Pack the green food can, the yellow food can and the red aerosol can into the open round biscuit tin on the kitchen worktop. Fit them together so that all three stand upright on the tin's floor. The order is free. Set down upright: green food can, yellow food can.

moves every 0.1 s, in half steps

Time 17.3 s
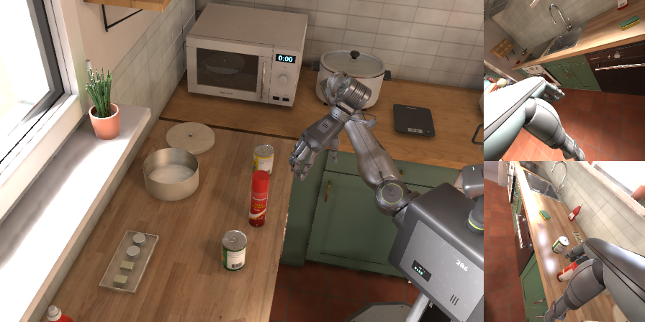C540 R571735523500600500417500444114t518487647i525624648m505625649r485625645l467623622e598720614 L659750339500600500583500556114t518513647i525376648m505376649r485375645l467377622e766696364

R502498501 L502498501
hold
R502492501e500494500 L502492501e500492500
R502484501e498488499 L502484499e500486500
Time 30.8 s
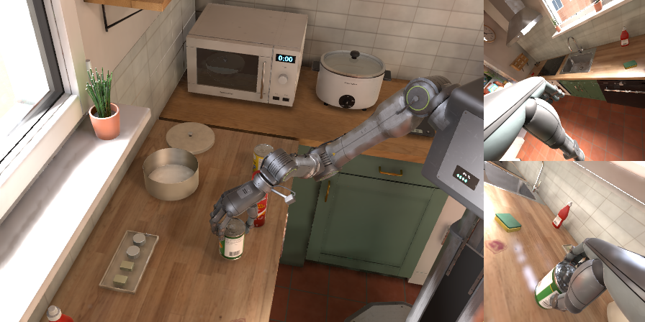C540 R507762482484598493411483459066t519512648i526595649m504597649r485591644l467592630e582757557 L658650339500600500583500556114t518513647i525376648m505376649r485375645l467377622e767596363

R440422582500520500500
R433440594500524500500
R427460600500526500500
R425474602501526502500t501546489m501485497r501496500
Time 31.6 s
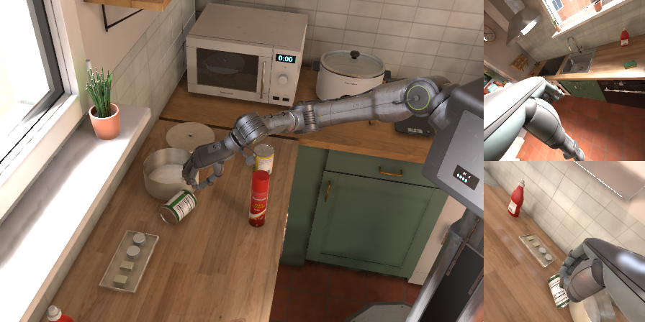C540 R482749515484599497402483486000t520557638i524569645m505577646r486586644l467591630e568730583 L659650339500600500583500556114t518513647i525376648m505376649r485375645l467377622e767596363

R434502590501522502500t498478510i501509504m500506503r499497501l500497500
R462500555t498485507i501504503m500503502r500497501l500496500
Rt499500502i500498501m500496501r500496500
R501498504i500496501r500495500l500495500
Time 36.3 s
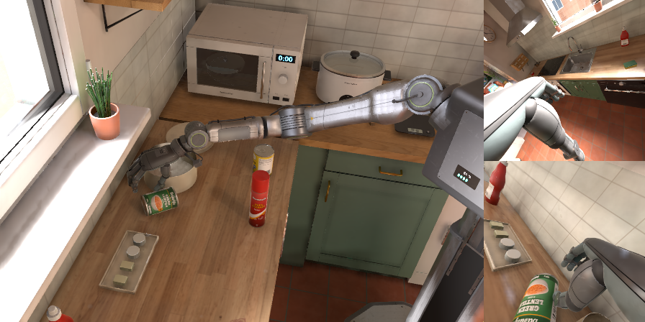C540 R436774533468594488413466465057t517519648i525594650m505595649r485595645l467598630e557727568 L659650339500600500583500556114t518513647i525376648m505376649r485375645l467377622e766596363

R530516446498490501500t506493501
R529518448498490501500
R528522451498490501500
R526524453498490501500t499493501
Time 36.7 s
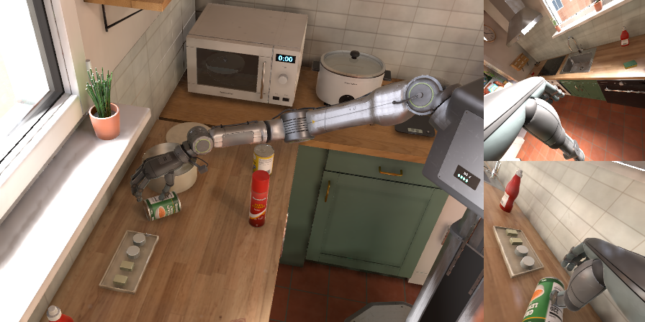C540 R441774523469594486415466460058t522519648i525594650m505595649r485595645l467598630e559730567 L659650339500600500583500556114t518513647i525376648m505376649r485375645l467377622e766595364

R525526457498492501500t498492501
R523528462499492502500
R520528469499492502500t496492500
R517526479t493492500
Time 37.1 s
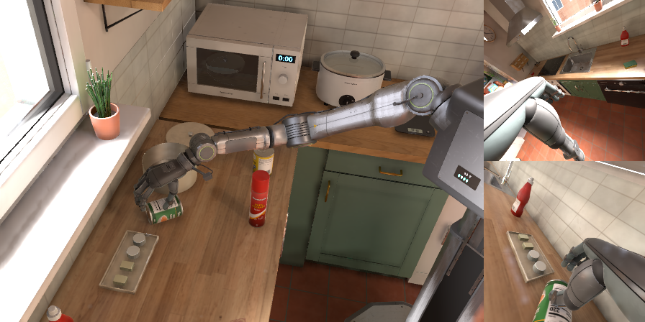C540 R444776515470594485417466456059t524518648i525594650m505595649r485595645l467598630e561733565 L659650339500600500583500556114t518513647i525376648m505376649r485375645l467377622e766595364

R513518486500496500500t492492500
R510508491
R508492491t496499500
R510484493t498501499
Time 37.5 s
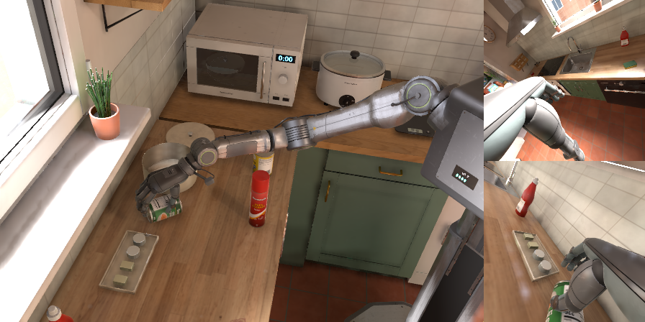C540 R446779513470594484417466455066t516511649i525594650m505595649r485595645l467598630e562735565 L658650339500600500583500556114t518513647i525376648m505376649r485375645l467377622e766596364

R509470493t500504500
R505458495t502505500
R501452498
R502456499
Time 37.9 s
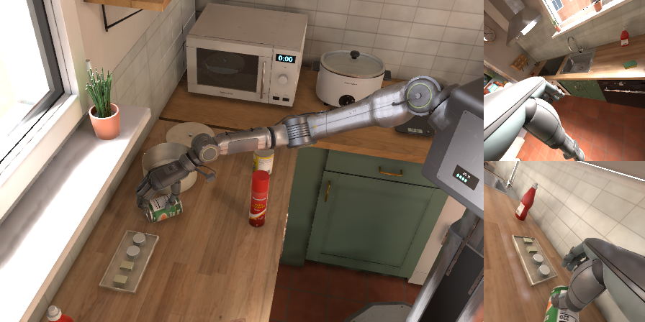C540 R447773512470594484417466455061t517515648i525594650m505595649r485595645l467598630e561734567 L659650339500600500583500556114t518513647i525376648m505376649r485375645l467377622e767596363

R502470499t501501500
hold
hold
hold
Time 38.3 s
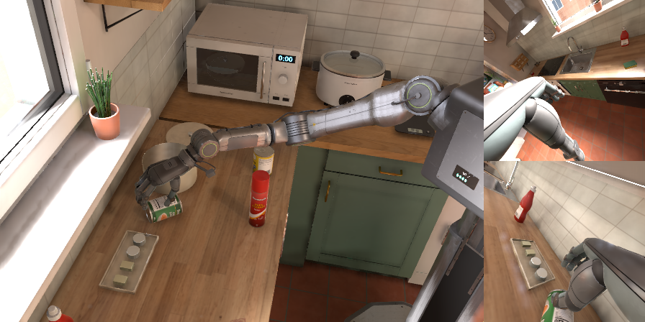C540 R446769512470594484417466455061t518516648i525594650m505595649r485595645l467598630e561732567 L658650339500600500583500556114t518513647i525376648m505376649r485375645l467377622e767596363

hold
R505492503501494504500t500497500i500504500m500504500r500504500l500503500
R510486507505488509500t500494500i500507500m500507500r500507500l500506500
R514476513510480514500t500491500i500510500m500510500r500510500l500509499
R519470515513474517500t500489500i500510500m500510500r500510500l500509498
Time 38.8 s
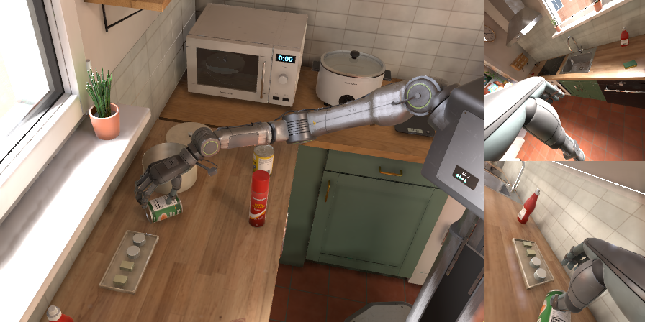C540 R447768513467593485422464449073t518510648i525602650m505602649r485602645l467605630e562732570 L658650339500600500583500556114t518513647i525376648m505376649r485375645l467377622e767596363

R520462519516470520500t500489500i500510500m500510500r500510500l500509497
R523460521519468522500t500490500i500509500m500509500r500509500l500508497
R523460521519466524500
R523460521519466524500
